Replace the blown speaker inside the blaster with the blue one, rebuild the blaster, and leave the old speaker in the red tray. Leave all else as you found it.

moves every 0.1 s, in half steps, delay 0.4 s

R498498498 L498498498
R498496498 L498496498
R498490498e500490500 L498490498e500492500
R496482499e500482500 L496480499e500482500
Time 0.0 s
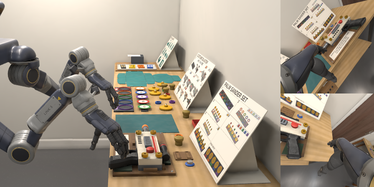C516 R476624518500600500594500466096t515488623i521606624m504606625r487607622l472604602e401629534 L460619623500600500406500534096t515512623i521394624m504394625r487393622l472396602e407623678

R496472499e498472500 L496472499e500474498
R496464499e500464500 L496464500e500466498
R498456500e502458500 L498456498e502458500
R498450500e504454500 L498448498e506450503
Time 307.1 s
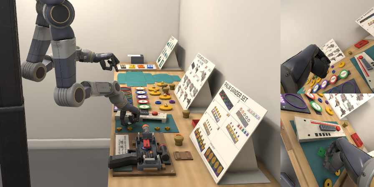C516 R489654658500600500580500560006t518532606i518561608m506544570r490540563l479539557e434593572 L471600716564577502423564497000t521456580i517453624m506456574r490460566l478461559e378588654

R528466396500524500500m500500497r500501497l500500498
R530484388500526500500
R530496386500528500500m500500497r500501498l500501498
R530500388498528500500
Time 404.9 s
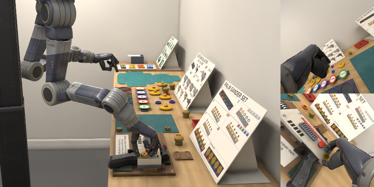C516 R506639545500600499579500562031t515524624i524569625m506570625r490540566l478539559e428593572 L470600714564576503424564496000t521456580i517452625m506456574r490460566l478461559e375587652

R496500502500418502500t499500500i500501500m500501500
R498500502500510502500t500506499i500499500m500499499r500500499
R496498500500586500500t501515497i499495499m500494498r500500497l501501498
R494498500500616500500t502521494i499491498m500492497l501501497
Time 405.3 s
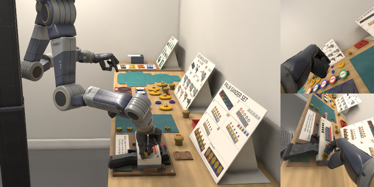C516 R506639545501600500512500599023t515526624i524566625m506563625r490540566l478539559e443589553 L470600714564576503424564497000t521456580i517452625m506456574r490460566l478461559e375587651

R494500502500622500500r500500497
R496500502500622500500t504519494i499492498m500492497r500500497l501500498
R496498504500620500500r500500497l500500498
R496500504500618500500t506518495r500500497l500500498
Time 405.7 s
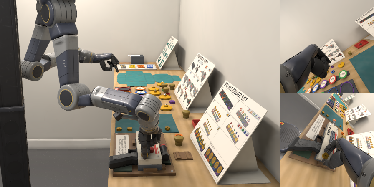C516 R506639544500600500540500592017t513529624i523562625m506561624r490540564l479539558e437592561 L470600714564576503424564497000t521456580i517452625m506456574r490460566l478461559e375587651

R496500504500612500500r500500497l500500498e436486580
R496498504498600500500
R496500504500588500500r500501497l500501498
R496500506500582500500
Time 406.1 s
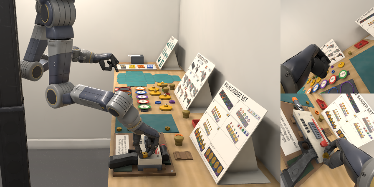C516 R506639544500600500596500526016t512530624i524562625m507561624r490540560l479540555e421593580 L470600714564576503424564496000t521456580i517452625m506456574r490460566l478461559e375587651

R498500506500582500500t506516495l500501498e492492528
R498500506500582498500
R500500506500582498500t506515495r499501499l500501499
R500500506500584500500
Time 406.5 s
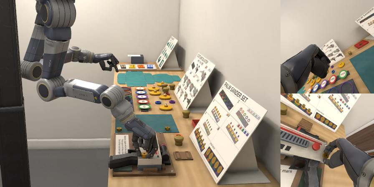C516 R506639544499600500594501466016t513531624i524563625m507561625r490540558l479540553e414590590 L470600714564576503424564496000t521456580i517452625m506456574r490460566l478461559e375587651

R502500506500588500500t505514496
R502500506500592500500t502507499i499496499m500496499
R498502504500594500500t499500500i500499500m500501500r501499500l500499500
R496500502500578500500t499498500i500501500m500502500
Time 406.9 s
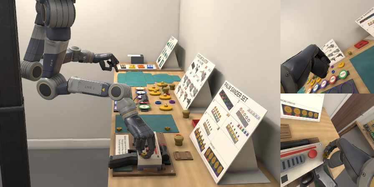C516 R506639544500600501551501414016t515531624i524563625m507561625r490541556l478541551e416591588 L470600714564576503424564496000t521456580i517452625m506456574r490460566l478461559e375587651

R498500502500510502500t500497500i500502500m500503500
R500500502502444500500t501496500i500503500m500504500
R498498504502416500500t501494500i500505500m500506500r500500503l501500501
R496498504498410498500t500492501m500507501r500499504l501499505
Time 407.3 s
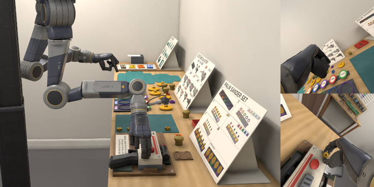C516 R506639545500600500495500400018t514531624i524565626m507562625r490541556l478541551e430592563 L470600714564576503424564496000t521456580i517452625m506456574r490460566l478461559e375587651

R498498500498410498500t500495501m500506501r499500507
R498498498498414498500t500499500m500503500l500499503
R500498498498418498500i500496499m499500500r500499503l500500502
R500500502500420498500i500494499m500498500r500500502l500500502
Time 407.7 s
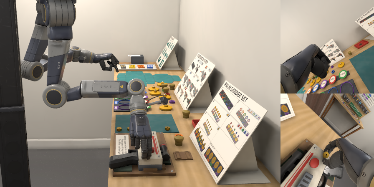C516 R506639545499600502533502405028t514526624i524569626m507568625r491540558l478541552e418591586 L470600714564576503424565496000t521456580i517452625m506456574r490460566l478461559e375587651

R500500508500418498500i501492498r500500502e492506474
R502498514502414498500i501491498l500500502
R502498518504408498500i503490498r500500502
R502498524504396500500i504488498
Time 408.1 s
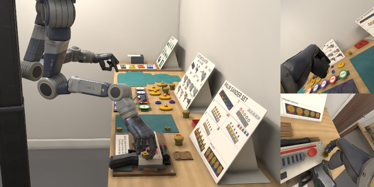C516 R505639543498600500582501442035t515524624i522575626m506571625r490540563l478540556e414590592 L470599713564576503424564497000t521456580i517452625m506456574r490460566l478461559e375587651

R500498532506384500500i505488498l501500501
R496502540508376502500i506488498
R494500532504374502500t500502501i504497500m500496500
R498498506502378500500t500503500i500505501m500496500
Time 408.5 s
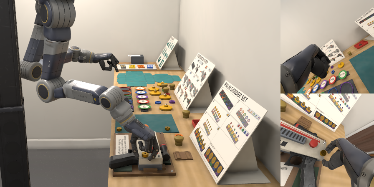C516 R505639540500600497600500501033t515524624i519575626m506570625r490540566l478540559e419592582 L470599713564576503424564497000t521456580i517452625m506456574r490460566l478461559e376587651

R500498494502380500500t500498500m500495500e578480404
R498500494502380502500t500503499i499501501m500500499
R498502496500390502500t500511497i499494499m500499499r500501498l500500499
R498500502500470500500t502519496i499490498m500496498r500500497l500500497
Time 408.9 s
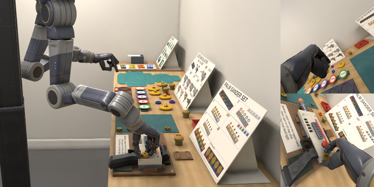C516 R506639546501600499552501585026t515524625i524565624m506566625r490540566l479540559e435593565 L470600715564576503424565496000t521456580i517452625m506456574r490460566l478461559e375587652

R498498504500564500500t502519495i499491498m500493498r500500497
R494496504500610500500i499493498r500500497
R494498504500620500500t503517495i499493498m500495498r500500497l501501498
R496498504500622500500t505517495m500494498r500500497l501501498
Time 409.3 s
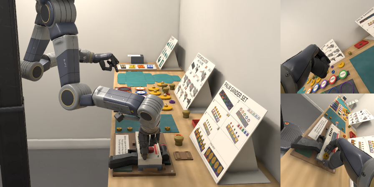C516 R506639544500600500492500600018t515530623i523564624m506563624r490540565l479540558e445588553 L471600713564577503424564497000t521456580i517452625m506456574r490460566l478461559e375587651

R498498504500616500500t507518495i499494499r500500497l501501498
R498496502500576498500t509518495m499493498r500500497l500500498
R496496502500530498500l500500498
Rt511517495m499492497r500501497l500500498
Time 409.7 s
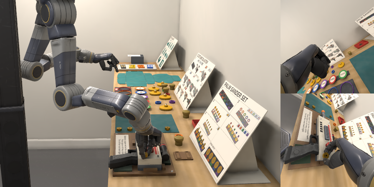C516 R506639544499600500570501572016t511531623i523562624m506562624r490540561l479540555e431593569 L470599714564576503424564497000t521456580i517452625m506456574r490460566l478461559e375587651

hold
hold
Rt512517495i499494498r499501499l500501499
R498498504500506500500t512520493i499493497m500491496
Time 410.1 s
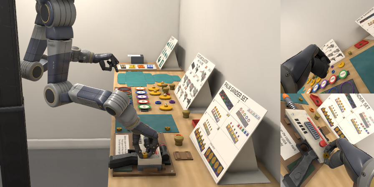C516 R506639544500600500589500545015t510532623i523562625m506562625r490540558l479541553e425593576 L470600714564576503424564496000t521456580i517452625m506456574r490460566l478461559e375587651

R498498504500540500500t513522492i498492497m500490495r499501499
R498496504500572500500i498491497r500502499
R498494506500558498500t513524491m499489495
hold
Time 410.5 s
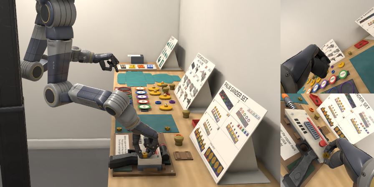C516 R506639544500600500590500544015t511531623i524562625m506562624r490541557l478541551e424593576 L470600714564576503424564497000t521456580i517452625m506456574r490460566l478461559e375587651

Rt515524491
hold
Rt516522492m499490496
R498496504
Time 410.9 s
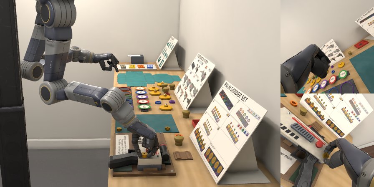C516 R506639544500600500599500511015t510532623i523561624m506562624r490543556l478542551e418592583 L470600714564576503424564496000t521456580i517452625m506456574r490460566l478461559e375587651

R498496504500508500500t515520493i498493498m499491496
R498496504500538500500t515519493
R498496506500572500500t514517494m500494498e470488542
R498494508500560498500m501497499
